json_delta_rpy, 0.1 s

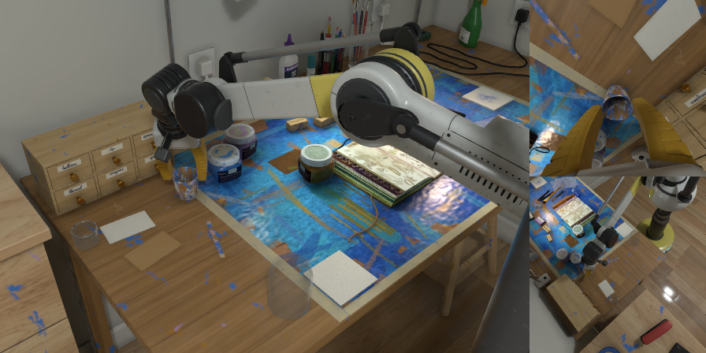R 566 649 55, 30 2 -95, -8 100 0, 55. Camera -356 395 745, 80 7 -59, 9 -100 1

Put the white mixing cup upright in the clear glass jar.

{"arm": {"position": {"x": 0.0, "y": 0.0, "z": 5.5}, "grip": 0.48}}
